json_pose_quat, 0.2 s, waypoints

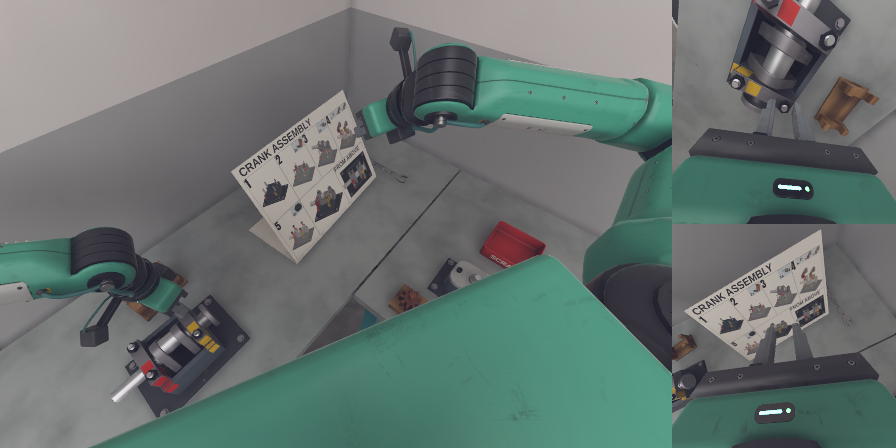R 535 -261 356, 69 11 -71, 16 -99 0, 25. L 421 206 129, 0 0 -100, 68 73 0, 25. Base. Head -22 54. Camera 123 -28 683, 54 -22 -81, -37 -93 0
{"right": {"position": [0.535, -0.261, 0.356], "rotation": [0.028, -0.923, -0.073, -0.377], "gripper": 0.025}, "left": {"position": [0.421, 0.206, 0.129], "rotation": [0.001, 0.366, 0.931, 0.000], "gripper": 0.025}, "base": [0.000, 0.000, 0.000], "head": [-0.384, 0.942]}

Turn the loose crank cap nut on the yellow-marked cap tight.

{"left": {"position": [0.421, 0.206, 0.133], "rotation": [0.001, 0.115, 0.993, 0.000], "gripper": 0.031}, "head": [-0.385, 0.942]}
